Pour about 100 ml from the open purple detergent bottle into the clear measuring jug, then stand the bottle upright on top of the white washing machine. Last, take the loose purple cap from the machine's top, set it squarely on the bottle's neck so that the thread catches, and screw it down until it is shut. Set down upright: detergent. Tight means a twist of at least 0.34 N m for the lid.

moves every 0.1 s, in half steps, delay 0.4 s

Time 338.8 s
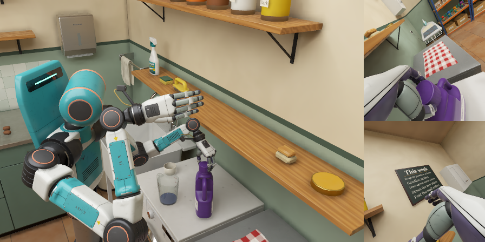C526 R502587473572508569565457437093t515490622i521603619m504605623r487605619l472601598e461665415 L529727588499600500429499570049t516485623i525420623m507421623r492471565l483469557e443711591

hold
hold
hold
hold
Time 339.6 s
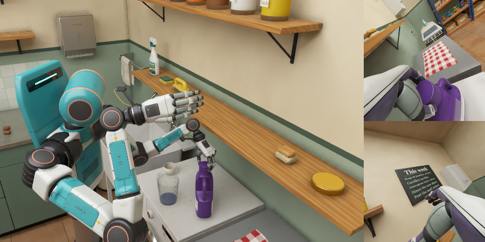C526 R502587473572508569565457437093t515490622i521603619m504605623r487605619l472601598e461665415 L529727588499600500429499570049t516485623i525420623m507421623r492471565l483469557e443711591

hold
hold
hold
hold
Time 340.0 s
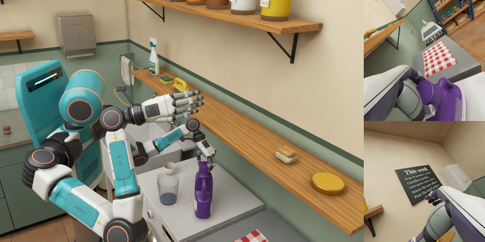C526 R502587473572508569565457437093t515490622i521603619m504605623r487605619l472601598e461665415 L529727588499600500429499570049t516485623i525420623m507421623r492471565l483469557e443711591

hold
hold
hold
hold
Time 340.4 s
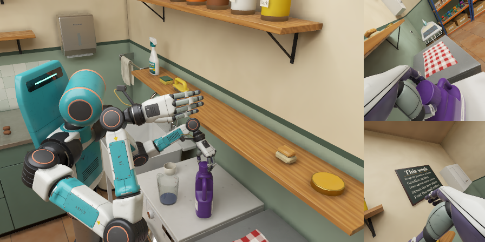C526 R502587473572508569565457437093t515490622i521603619m504605623r487605619l472601598e461665415 L529727588499600500429499570049t516485623i525420623m507421623r492471565l483469557e443711591

hold
hold
hold
hold
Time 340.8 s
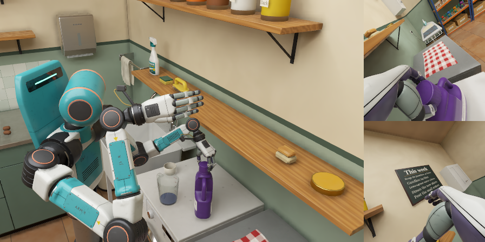C526 R502587473572508569565457437093t515490622i521603619m504605623r487605619l472601598e461665415 L529727588499600500429499570049t516485623i525420623m507421623r492471565l483469557e443711591

hold
hold
hold
hold
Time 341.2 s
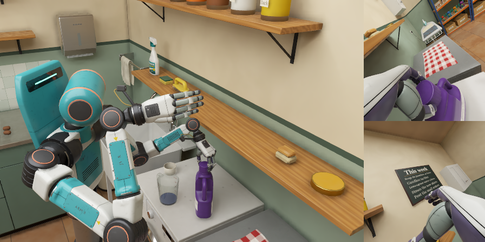C526 R502587473572508569565457437093t515490622i521603619m504605623r487605619l472601598e461665415 L529727588499600500429499570049t516485623i525420623m507421623r492471565l483469557e443711591

hold
hold
hold
hold
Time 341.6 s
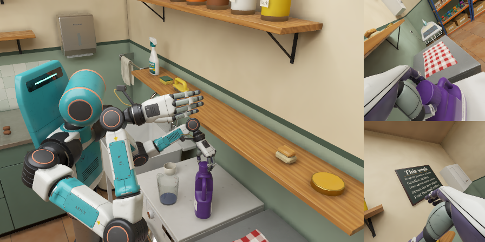C526 R502587473572508569565457437093t515490622i521603619m504605623r487605619l472601598e461665415 L529727588499600500429499570049t516485623i525420623m507421623r492471565l483469557e443711591

hold
hold
hold
hold
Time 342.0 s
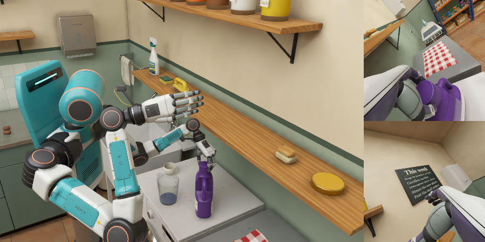C526 R502587473572508569565457437093t515490622i521603619m504605623r487605619l472601598e461665415 L529727588499600500429499570049t516485623i525420623m507421623r492471565l483469557e443711591

hold
hold
hold
hold
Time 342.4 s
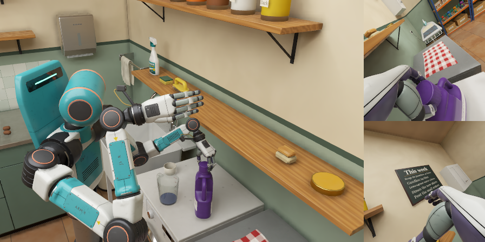C526 R502587473572508569565457437093t515490622i521603619m504605623r487605619l472601598e461665415 L529727588499600500429499570049t516485623i525420623m507421623r492471565l483469557e443711591

hold
hold
hold
hold
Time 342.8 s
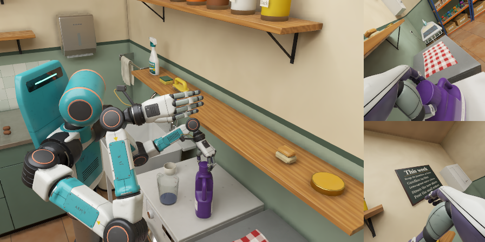C526 R502587473572508569565457437093t515490622i521603619m504605623r487605619l472601598e461665415 L529727588499600500429499570049t516485623i525420623m507421623r492471565l483469557e443711591

hold
hold
hold
hold
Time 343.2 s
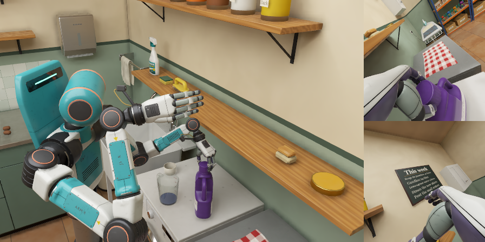C526 R502587473572508569565457437093t515490622i521603619m504605623r487605619l472601598e461665415 L529727588499600500429499570049t516485623i525420623m507421623r492471565l483469557e443711591

hold
hold
hold
hold
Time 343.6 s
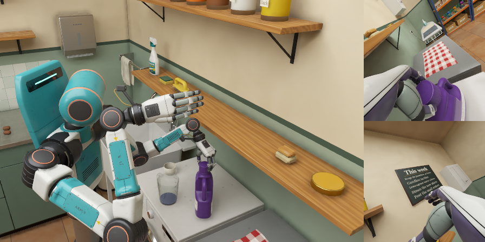C526 R502587473572508569565457437093t515490622i521603619m504605623r487605619l472601598e461665415 L529727588499600500429499570049t516485623i525420623m507421623r492471565l483469557e443711591

hold
R503520507500498502500t500503500i500497501m500497500r500497500l500498501 L494486497
R513544518497494506500t500507500i500494502m500493500r500493500l500495503 L491486494
R521566530494492509500t500510500i500491503m500490500r500490500l500493504 L487486492500500502500
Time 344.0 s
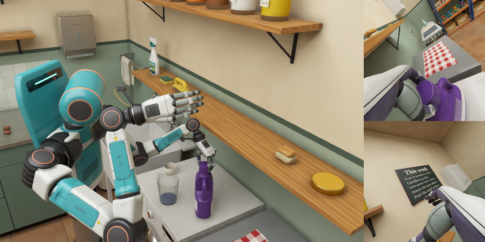C526 R502587473572508569565457437093t515490622i521603619m504605623r487605619l472601598e461665415 L529727588499600500429499570049t516485623i525420623m507421623r492471565l483469557e443711591

R526582537494490511500t500511500i500490503m500489500r500489500l500494503 L486486489
R530588539496488512500t500511500i500489502m500489500r500489500l501493503e474562510 L484486487498502502500
R530588539496488512500t500511500i500489501m500489500r500489500l501492503e472556508 L482488487497500504500
R530590539494490511500t500510500i500490501m500489500r500490500l501491503e472552510 L486480487
